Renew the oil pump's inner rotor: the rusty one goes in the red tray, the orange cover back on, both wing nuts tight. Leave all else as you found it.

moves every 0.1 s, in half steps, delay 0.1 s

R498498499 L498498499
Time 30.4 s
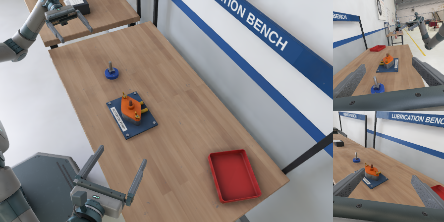C555 R480666324530526592595498470128e433727245 L414675470563513424423499436128e314723493

R498494499 L498496499
R498486499e500488500 L498488499e502488501
R498474499e500476500 L498476499e500476500
R496460498e499462502 L496460500e500460500
R496448498e500450500 L496448500e502450501
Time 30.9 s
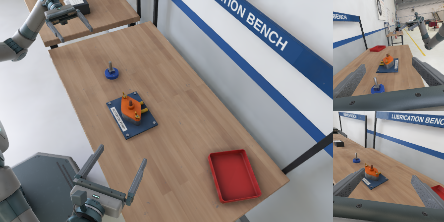C555 R481665324530526592595498470128e433726245 L414674470563513424423499436128e315721493

R496436500e505438498 L496434500e504440502
R497430501e508432497 L498430499e505436504
R497432501e505434498 L498432499e505438502
R498434499e503436497 L498436499e504438502
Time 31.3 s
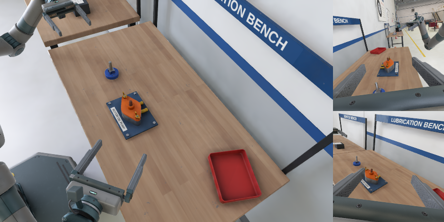C555 R480656324530526592595498470128e434717245 L414664470563513424423499436128e315713493

R498438499e503440499 L498438499e502440501
R498442499e500444500 L498440499e502442501
R498442499e500444500 L498442499e502444501
R496444498e499446502 L497444501e501446498
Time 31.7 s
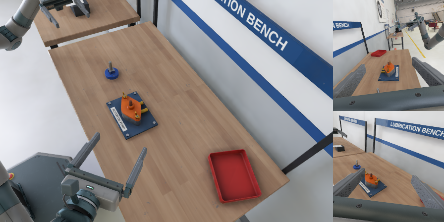C555 R481645324530526592595498470128e434705245 L414653470563513424423499436128e315701493

R496442498e499444502 L496444500e501444498
R496442498e499444502 L496442500e501444498
R497442501e499444502 L496442498e501444498
R497440501e500442500 L498440499e502442501
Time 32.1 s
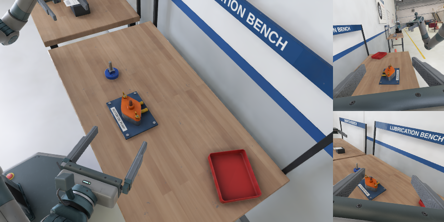C555 R480637324530526592595498470128e434698245 L414646470563513424423499436128e315694493

R498440499e503440499 L498440499e502442501
R498442499e500444500 L498442499e502444501
R496444498e500444500 L498444499e503444499
R496442498e500444500 L496442498e503444499
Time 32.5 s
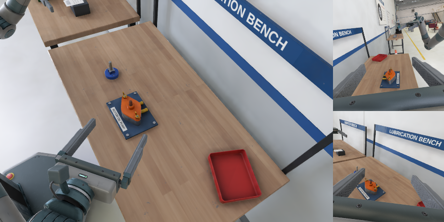C555 R481628324530526592595498470128e434689245 L414636470563513424423499436128e315685493

R496444498e499446502 L496446498e501446498
R498452499e496452505 L496452500e497450497
R497464501e493466506 L497466501e498460495
L497480501
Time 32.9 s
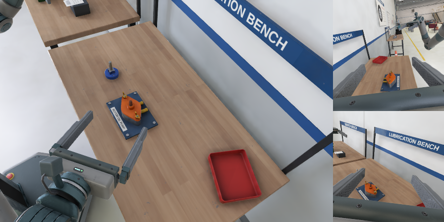C555 R481619324530526592595498470128e434680245 L414628470563513424423499436128e315676493

hold
hold
hold
B500500499
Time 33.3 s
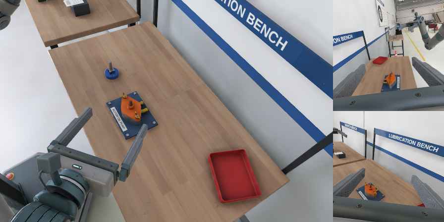C555 R481617324530526592595498470128e433678245 L414626470563513424423499436128e314673493

R496496498 B500500489
B500500472
B500500457
B500500455
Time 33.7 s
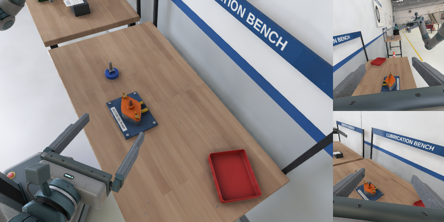C555 R479617317534526590594498465128e429678242 L420626466559513421420499440128e319673493

B500500465
B500500483
hold
hold
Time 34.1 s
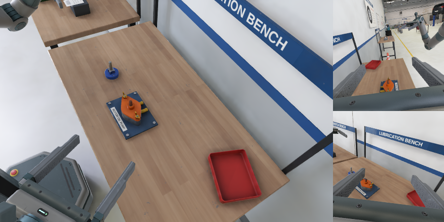C555 R476617304542526587590498457128e418678232 L430626457552513416415499447128e334673493

hold
hold
hold
hold
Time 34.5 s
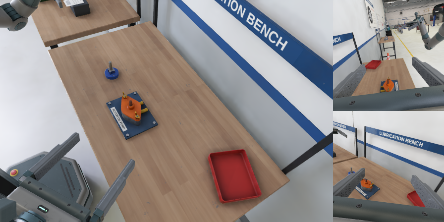C555 R476617304542526587590498457128e418678233 L429626458553513416415499447128e334673494

hold
hold
R503508503499502502460 L502506495504500502460
R509520509497502501460 L509514484509500504460
R523540517494504504460 L522530466517500510460
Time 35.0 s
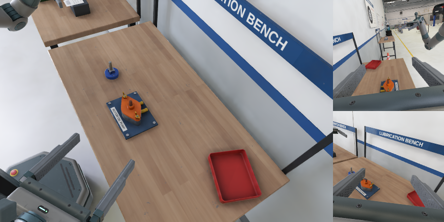C555 R476617304542526587590498457113e418678233 L429626458553513416415499447116e334673494

R534560527491506505467 L535546452524500515460
R550584536490510508500 L549562436533500519500
R558600542487512509500 L557572427538500524500
R564610547486514511500 L562578421544500524500
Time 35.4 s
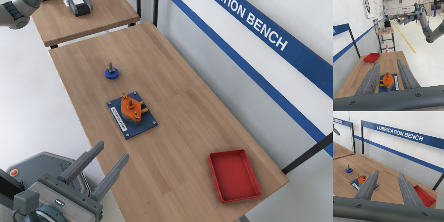C555 R481626308543530585589499455055e417680234 L434632451551526418415499447048e337671494

R566616548484516510500 L564582417543500526500
R568618549484516510500 L563582419546500525500
R569618547484516510500 L561582420545500527500e603466477
R569618547484516510500 L561580420546500525500
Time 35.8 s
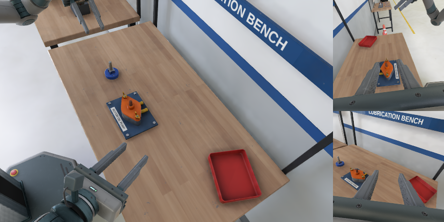C555 R492644316548540579585501448055e415684237 L445646438545552427415500447048e349665494

R569618547484516510500 L561580420545500527500
R568616549484516510500 L562580421545500527500
R566614548485516509500e522528548 L562578423545500527500
R560604543486516507500e523528550 L561578424545502527500
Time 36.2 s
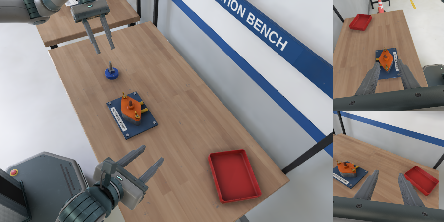C555 R504663323551549571581501441055e417687242 L455659425535574443415500448048e367660488

R552590539488514508500e521526549 L559576424546502525500
R540568529491510505500 L559574424546502525500
R526546521494508504500 L557572423546500525500e615434412
R512526512 L556572425545500527500e614430400
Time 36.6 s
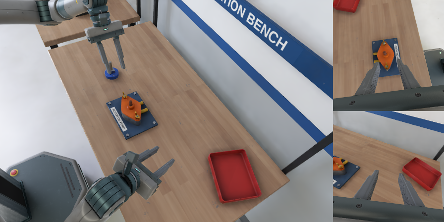C555 R514680330554556563576500435055e420692250 L467673411521592465414500449048e391650473

L557570427543500526500e611420392
L556570429540502523500e602426382
L554568434537502521500
L547566440528500515500
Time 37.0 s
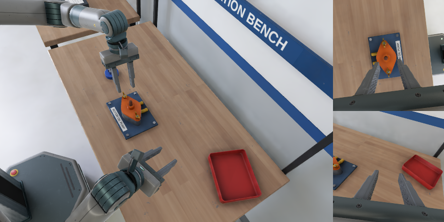C555 R515682331554557561575500434055e420693251 L475684401508599485414499449048e404641460

L539564448520500509500
L531558457511500505500
L524550467
L517538477
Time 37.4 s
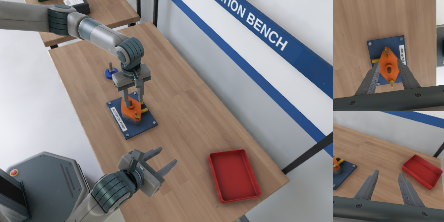C555 R515682331554557561575500434055e420693251 L482695392500600499414500449048e414637442

L512526483
L505514489
hold
hold
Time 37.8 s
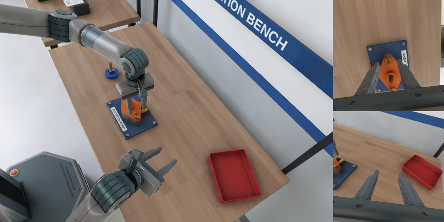C555 R515682331554557561575500434055e420693251 L485700388500600500414500450048e415639437

hold
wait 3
R496496500 L495496502
R496494500 L495494502
hold
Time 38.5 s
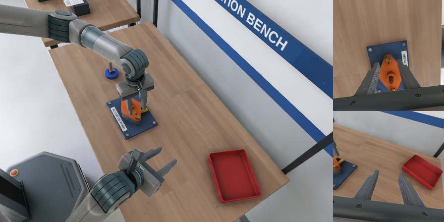C555 R515682331554557561575500434055e420693251 L485700388500600500414500450048e415639437

L496496500
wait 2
L497504501
L497510501
L497522501
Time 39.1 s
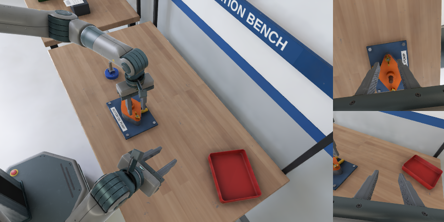C555 R515682331554557561575500434055e421692251 L485700388500600500414500450048e415639437

L497532501500498500500
L498542499
L498546499
L498544499
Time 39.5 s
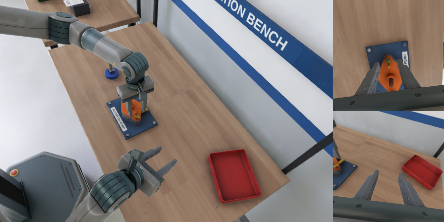C555 R515682331554557561575500434055e421692251 L485705388500600500414500449048e414641436

L497536501
L497524501501500498500
L496514500
hold
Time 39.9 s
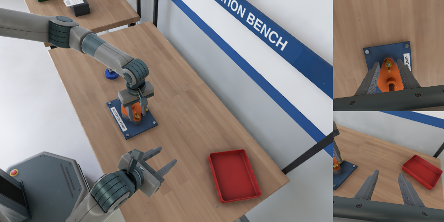C555 R515682331554557561575500434055e421692251 L485712388500600500414500449048e414644435

hold
hold
L497498501
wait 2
L497498501500500500460
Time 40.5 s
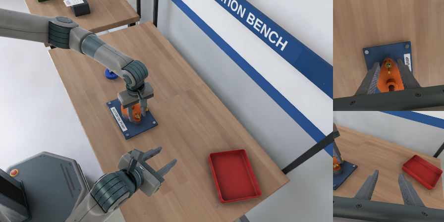C555 R515682331554557561575500434055e421692251 L485712388500600500414500449048e414645435

L497498501500500500460
L497498501500500500467
hold
L497498501500474500500
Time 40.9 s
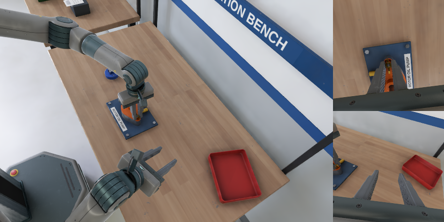C555 R515682331554557561575500434055e421692251 L485712388500600500414500449017e414644435

L497498501500430500500
L497498501500388500500e496522485
L497498501500362500500
L497498501500352500500
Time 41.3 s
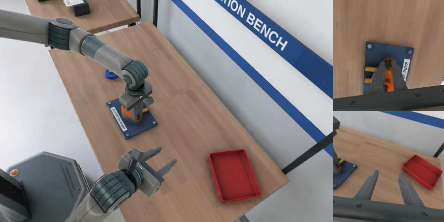C555 R515682331554557561575500434055e421692251 L485712388500600500439500421017e413646434

L497498501500350500500
L497498501500374500532
L499498502500418500500
L497498501
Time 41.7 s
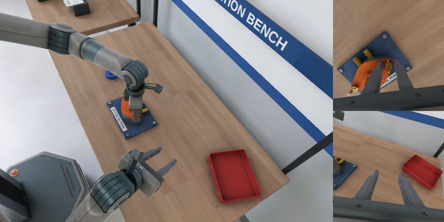C555 R515682331554557561575500434055e421693251 L485712388500600500511500401046e412650432

hold
L489492495500496500500
L476480485
L468476470
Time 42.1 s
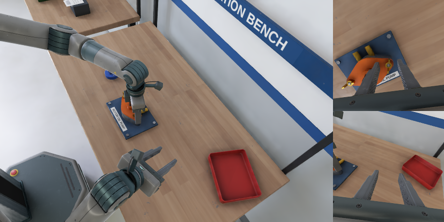C555 R515682331554557561575500434055e421693251 L485712388500600500522500402049e412650432

L466480449
L481490436e511486470
L507496433
L540496450
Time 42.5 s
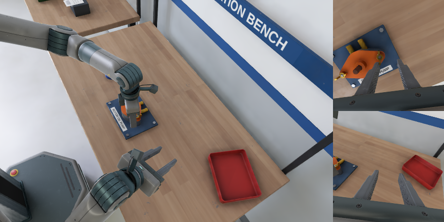C555 R515682331554557561575500434055e421693251 L481710380500600500522500402049e412651431

L567496473
L573496509
L558496542
L524498564
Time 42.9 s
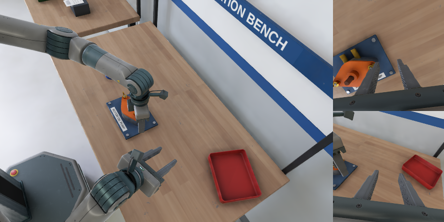C555 R515682330554557561575500434055e421692251 L492709377499600500522500402048e417642419

L490498570
L455498556
L428498529501500498500
L421498490
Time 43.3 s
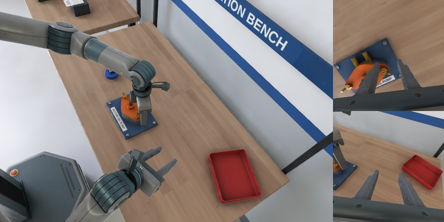C555 R515682331554557561575500434055e421692251 L488709386500600500522500402049e415645430

L434498457
R496498498 L465498438
L502498433
L537498449
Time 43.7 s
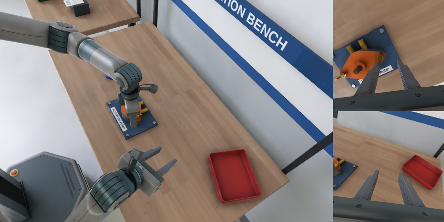C555 R515682331554557561575500434055e420692251 L481709380501600500522500402049e413649433

L566498475
L572496511
L560496543
L526496563
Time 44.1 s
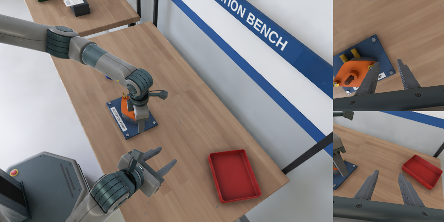C555 R515682331554557561575500434055e420692251 L490709376499600500522500402049e417644421

L490496570e487514553
L455496554
L428498529
L421498490
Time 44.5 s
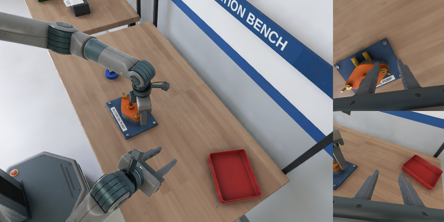C555 R515682331554557561575500434055e420692251 L490709386500600500522500402048e416644426

L433498459
L466496439
L502496433
L539498448
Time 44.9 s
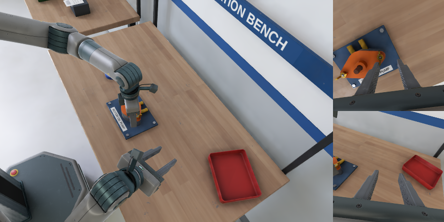C555 R515682331554557561575500434055e420692251 L481709380501600500522500402049e412649432

L567498473
L572496511
L557494544
L524496564
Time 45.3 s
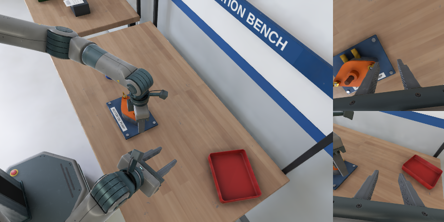C555 R515682331554557561575500434055e420692251 L492709377499600500522500402048e417642419

L490496570
L455496554
L428498529e469544578
L421498490
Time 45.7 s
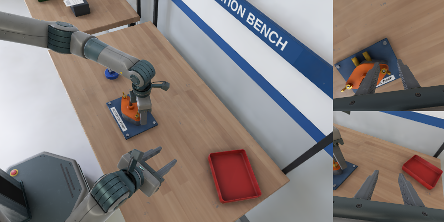C555 R515682331554557561575500434055e420692251 L490709386500600500522500402048e416643426

L434498457
L466496439
L505498432
L538498449
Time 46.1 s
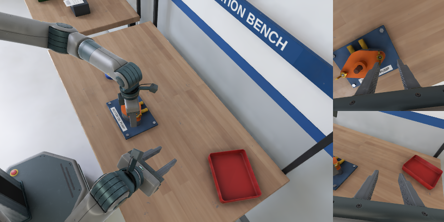C555 R515682331554557561575500434055e420692251 L481709380501600500522500402049e413649432

L566498475
L572496511
L557496544
L524496564
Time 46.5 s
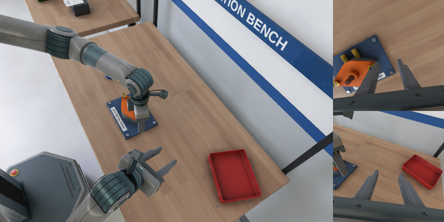C555 R515682331554557561575500434055e420692251 L492709377499600500522500402049e417642419

L490496570
L455498554
L427498524
L425498492e472544551
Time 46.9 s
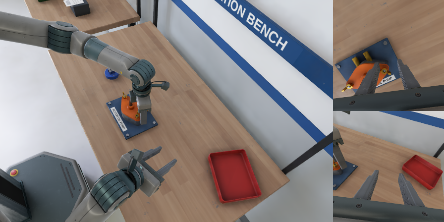C555 R515682331554557561575500434055e420692251 L490709386500600500522500402049e416643427

L441498465
L474500475
L509500513
L525506542
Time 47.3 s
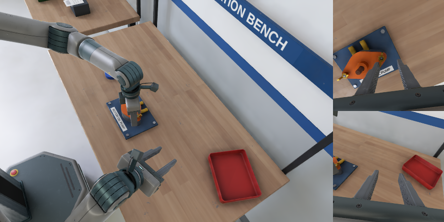C555 R515682331554557561575500434055e420693251 L482709383500600500522500402049e413649432

L521512540
L509514524
hold
L497504501
